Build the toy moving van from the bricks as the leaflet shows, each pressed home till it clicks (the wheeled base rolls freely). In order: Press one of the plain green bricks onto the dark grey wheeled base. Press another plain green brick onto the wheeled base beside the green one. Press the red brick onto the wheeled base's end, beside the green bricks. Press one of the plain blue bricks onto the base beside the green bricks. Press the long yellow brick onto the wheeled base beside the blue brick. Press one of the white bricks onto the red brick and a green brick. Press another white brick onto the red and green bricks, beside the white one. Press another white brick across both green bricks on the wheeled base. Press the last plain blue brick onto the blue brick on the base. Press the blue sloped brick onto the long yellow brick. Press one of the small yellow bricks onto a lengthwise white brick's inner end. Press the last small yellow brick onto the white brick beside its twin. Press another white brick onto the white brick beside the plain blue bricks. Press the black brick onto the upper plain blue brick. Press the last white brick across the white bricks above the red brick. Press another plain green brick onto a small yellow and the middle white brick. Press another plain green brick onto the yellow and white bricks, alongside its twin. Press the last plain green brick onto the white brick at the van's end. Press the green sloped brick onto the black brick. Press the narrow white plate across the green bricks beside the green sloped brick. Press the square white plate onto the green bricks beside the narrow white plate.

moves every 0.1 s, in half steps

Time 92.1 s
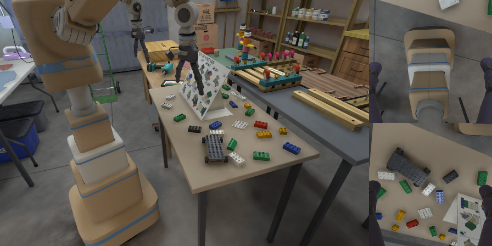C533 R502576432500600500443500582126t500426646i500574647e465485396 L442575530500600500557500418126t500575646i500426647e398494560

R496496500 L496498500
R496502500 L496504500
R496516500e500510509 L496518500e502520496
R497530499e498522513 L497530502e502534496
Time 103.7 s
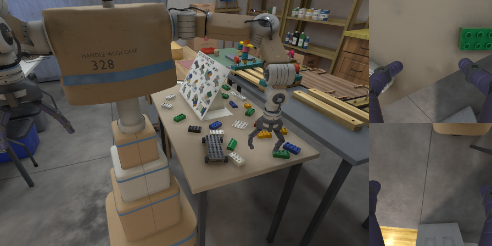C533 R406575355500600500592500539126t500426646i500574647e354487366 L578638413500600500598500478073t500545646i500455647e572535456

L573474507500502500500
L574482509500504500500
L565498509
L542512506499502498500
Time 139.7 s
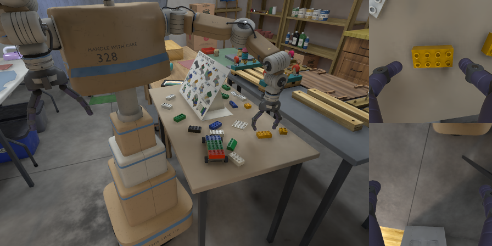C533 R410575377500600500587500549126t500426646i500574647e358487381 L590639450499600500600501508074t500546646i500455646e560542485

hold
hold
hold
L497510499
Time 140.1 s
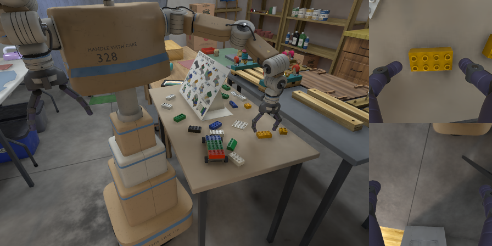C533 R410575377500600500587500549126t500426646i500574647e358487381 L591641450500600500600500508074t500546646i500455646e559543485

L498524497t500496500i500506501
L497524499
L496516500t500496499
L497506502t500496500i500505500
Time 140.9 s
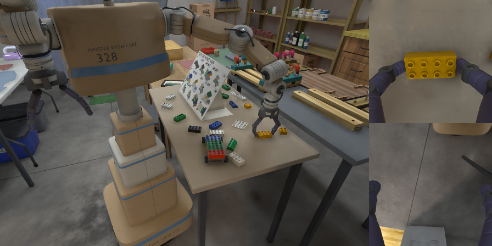C533 R410575377500600500587500549126t500426646i500574647e358487381 L591647449500600500600500508061t500539646i500462647e557547482

L488468500t500476494i500535489
L468458500t500468490i500545482
L445454497500502500500i500544483
L417456492t500467490i500545482
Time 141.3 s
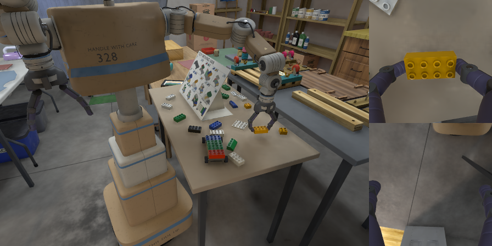C533 R410575377500600500587500549126t500426646i500574647e358487381 L585640448500600500600500508057t500537646i500464646e561541489

L397462489500504500500i500546482
L390466489498506501500t500468490
L387466488499506503500e502486495
L385468487501504502500e497486479
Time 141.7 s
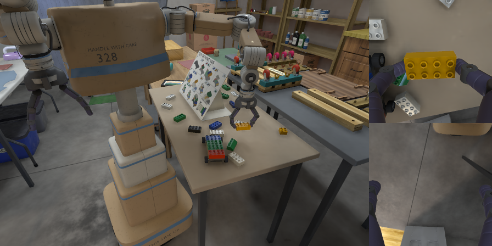C533 R410575377500600500587500549126t500426646i500574647e358487381 L560631445501600499600499504057t500537645i500464646e563538494

L383468488501504502500
L383472488501506502500e490488458
L389480487e485488444
L402494489502504503500e481496442
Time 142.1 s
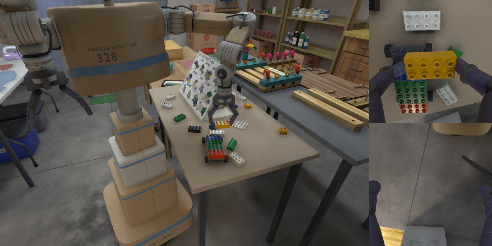C533 R410575377500600500587500549126t500426646i500574647e358487381 L536627442501600499600499501057t500537645i500464646e561535485

L424510492e480502449
L455520498501502502500e483502461
L482522501e491504480
L495514503
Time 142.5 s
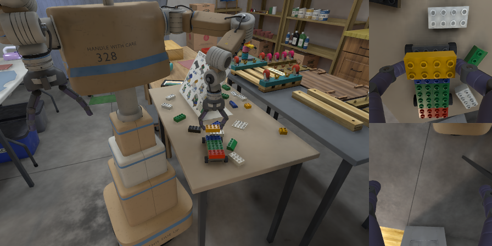C533 R410575377500600500587500549126t500426646i500574647e358487380 L528631441500600500600500500057t500537645i500464646e557535477

hold
hold
hold
L499514498
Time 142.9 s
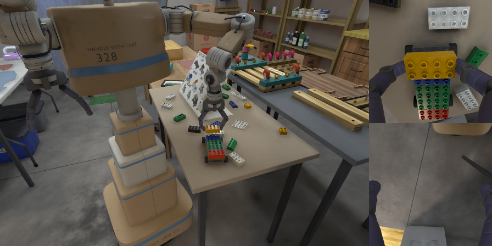C533 R410575377500600500587500549126t500426646i500574647e358487381 L528632441500600500600500500057t500537645i500464646e557536477

L500528496499500498500
L498526497
L496520498
L497514499
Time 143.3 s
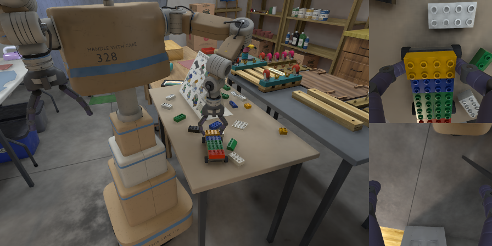C533 R410575377500600500587500549126t500426646i500574647e358487381 L528638440501600500600499500057t500537645i500464646e556540475

L498508501
L503502501
L505502502
L504502502
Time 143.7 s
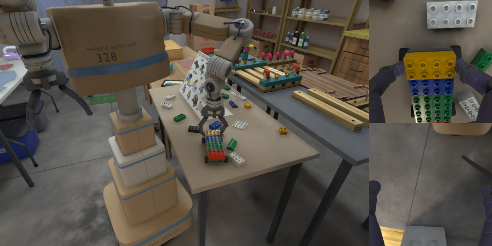C533 R410575377500600500587500549126t500426646i500574647e358487381 L528639440501600500600499500056t500537645i500463646e556540476

L499504503
L499512503
L499520503
L500526504
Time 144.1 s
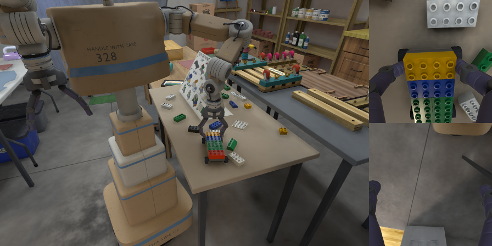C533 R410575377500600500587500549126t500426646i500574647e358487381 L528640439501600499600499500056t500536645i500463646e556541475

L498522505
L499514507
L500506509
L499504507
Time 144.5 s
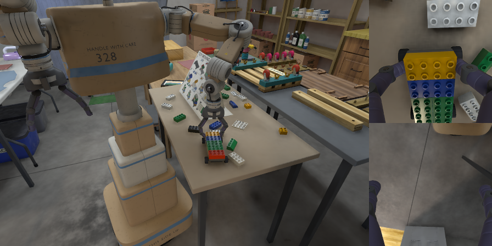C533 R410575377500600500587500549126t500426646i500574647e358487381 L528640440501600499600499500056t500537645i500464645e556541475

hold
hold
hold
hold
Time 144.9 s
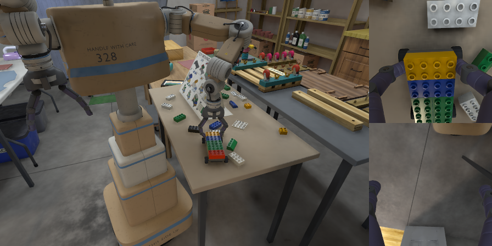C533 R410575377500600500587500549126t500426646i500574647e358487381 L528640440501600499600499500056t500537645i500464645e556541475

hold
Lt500472493i500539487
L500502504t500488498i500518497
L500498504t500501500i500500501
L500498504t500503500i500498500
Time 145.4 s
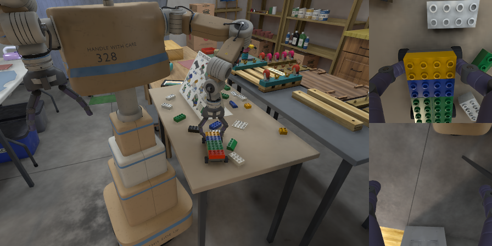C533 R410575377500600500587500549126t500426646i500574647e358487381 L528639440501600500600499500058t500538645i500463646e556541476

L499496503t500505500i500496500
L499486503t500508500i500493500
L499472503t500506501i500493501
L504456511i500495501
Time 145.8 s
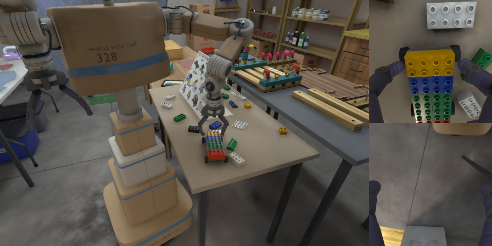C533 R410575377500600500587500549126t500426646i500574647e358487381 L528638440501600500600499500070t500544645i500458646e556540476

L510446526i500499500
L522462552
L534490573501502502500
L528522562
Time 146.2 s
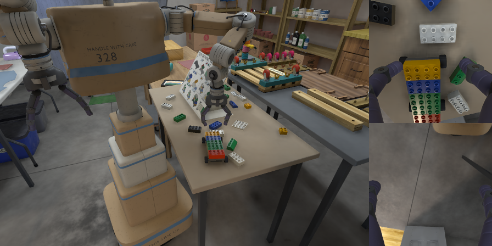C533 R410575377500600500587500549126t500426646i500574647e358487381 L533630450500600499600500499074t500546646i500455646e561535488

L516546537
L507550517
L501536506
L498518504
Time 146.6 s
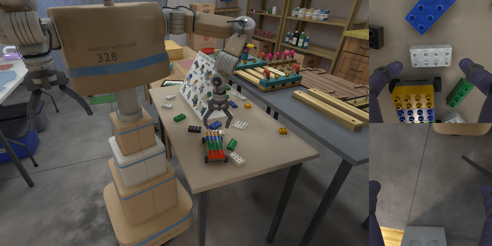C533 R410575377500600500587500549126t500426646i500574647e358487381 L535639455500600500600500499074t500546646i500455646e562541492

L498504501
L498498501
hold
hold
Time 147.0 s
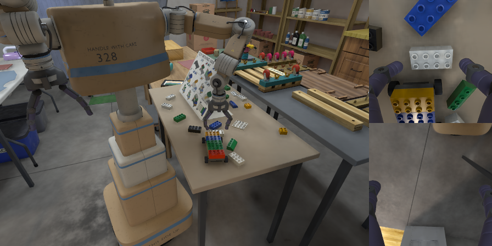C533 R410575377500600500587500549126t500426646i500574647e358487381 L535640455500600500600500499074t500546646i500455646e562541492

L498508501
L500522500500502500500t500496500i500504500
L500526500t500495500i500505500
L500520500t500495500i500505500
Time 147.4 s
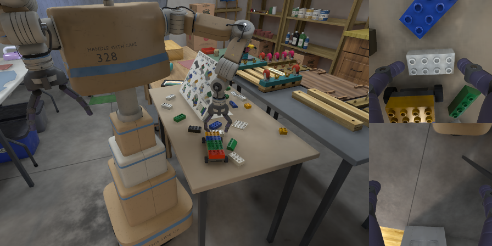C533 R410575377500600500587500549126t500426646i500574647e358487381 L535645455500600500600500498067t500543646i500459646e561544491

L498510501t500495500i500505500
Lt500495500i500505500
Lt500495500i500505500
L498496501t500497500
L498482501500494500500t500485497i500522496
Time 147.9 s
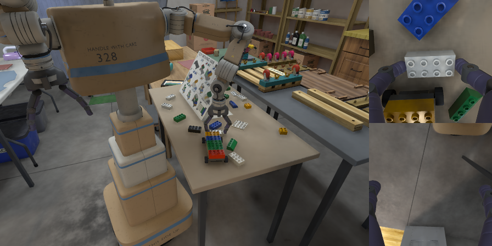C533 R410575377500600500587500549126t500426646i500574647e358487381 L535646455500600500600500498061t500539646i500462646e561545491

L498466501500488500500t500474493i500538488
L498442501500468500500t500468490i500545483
L497422499500444500500
L489424469500428500500t500468490i500546482e499458473
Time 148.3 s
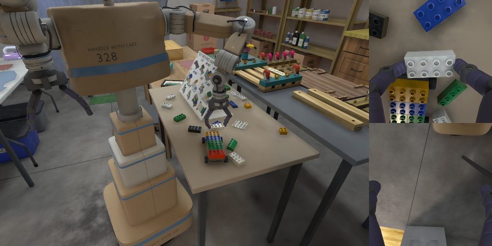C533 R410575377500600500587500549126t500426646i500574647e358487381 L535635455500600499597500522057t500537646i500463646e562539493

L480438436500422500500e485460433
L474460409503418501500e473472412
L471478397503416501500e461488403
L469488396500418500500e453492405
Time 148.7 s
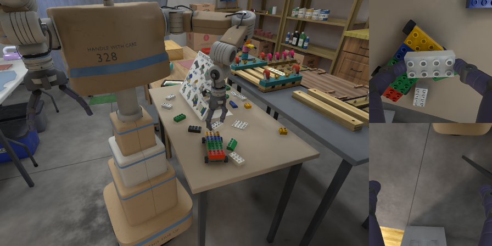C533 R410575377500600500587500549126t500426646i500574647e358487381 L531626440500600500573500568057t500536646i500463646e557533476

L468490394499418498500e444490410
L472498406497422499500e445500419
L475510415497424499500
L486520446498446501500
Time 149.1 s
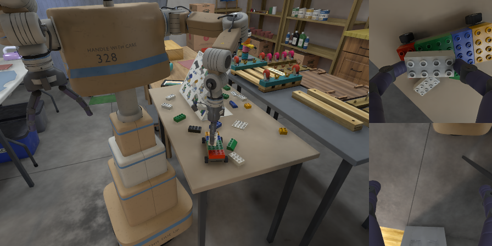C533 R410576377500600500587500549126t500426646i500574647e358488381 L525626416500600501516499599057t500536646i500463646e545534459

L492526474498466501500
L498520497497484499500
hold
hold
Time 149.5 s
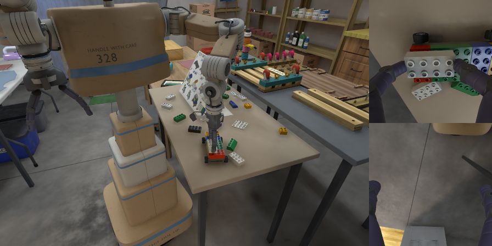C533 R410575377500600500587500549126t500426646i500574647e358487381 L524630412500600500499500600057t500536646i500463646e543537456

L501498502
hold
hold
L500502504
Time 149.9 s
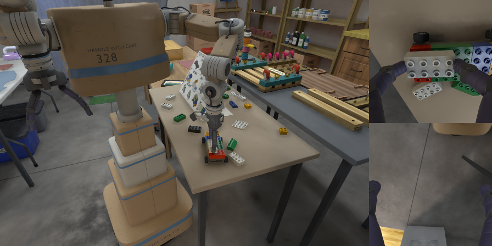C533 R410575377500600500587500549126t500426646i500574647e358487381 L524630412500600500500500600057t500536646i500463646e543537456

L503508505499502498500
L502510503
L501508502
L497504502
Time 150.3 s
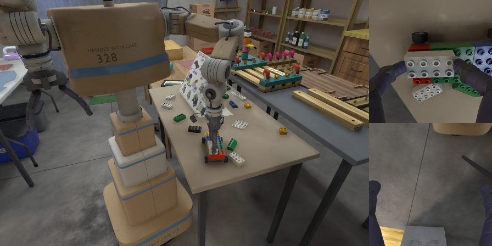C533 R410575377500600500587500549126t500426646i500574647e358487381 L524633412501600499500501600057t500536645i500463646e543538456

L493502504
hold
L500504504
L502510503
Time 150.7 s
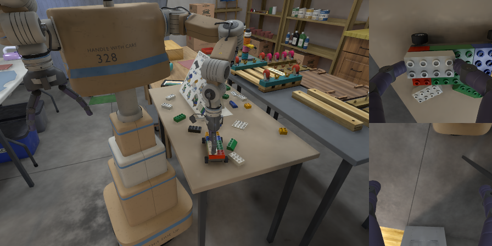C533 R410575377500600500587500549126t500426646i500574647e358487381 L524633412501600499500501600057t500536645i500463646e542539456

L500520504
L500526504
L501526506
L499516507
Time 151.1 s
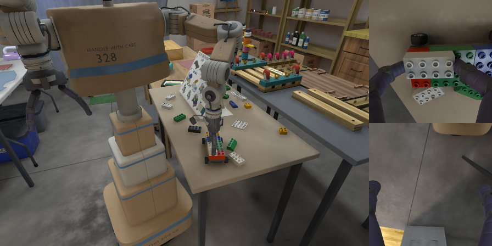C533 R410575377500600500587500549126t500426646i500574647e358487381 L524634411501600499500501600056t500535645i500462646e542540456

L500506509
L501506506
L501506506
hold
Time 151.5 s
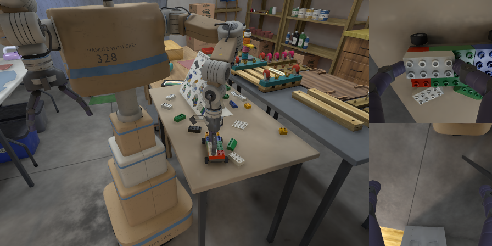C533 R410575376500600500587500549126t500426646i500574647e358488381 L524634412501600499500501600056t500535645i500462646e542539456

hold
hold
hold
Lt500475493i500539488
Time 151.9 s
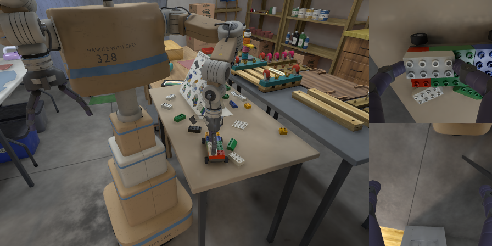C533 R410575377500600500587500549126t500426646i500574647e358487381 L524634412501600499500501600056t500535645i500462646e542539456

L500502504t500490499i500516498
L500498504t500501500i500499500
L500498504t500503500i500497500
L500496504t500504500i500496500
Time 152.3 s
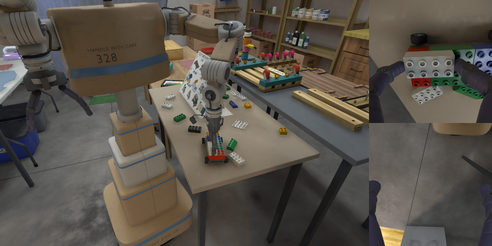C533 R410575376500600500587500549126t500426646i500574647e358487381 L524634412501600499500501600062t500538645i500460646e542539456

L500484504t500508500i500493500
L500470504t500496501i500504501
L504464502500498500500t500488501i500512501
R499498503 L508466502500494500500t500488500i500512500
